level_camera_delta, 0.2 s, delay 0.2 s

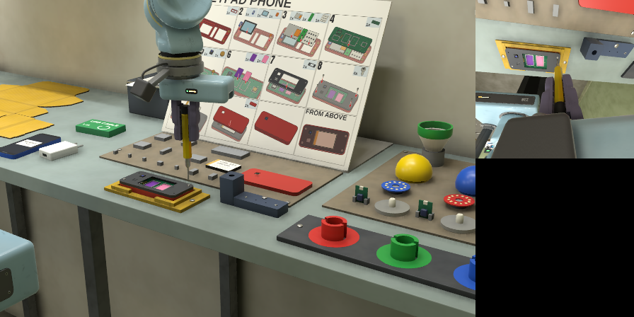R -89 318 1011, -1 100 0, 95 0 -30, 12. Base. Camera 421, -1 34 94, 100 2 0

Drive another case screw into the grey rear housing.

R500500494501394501488
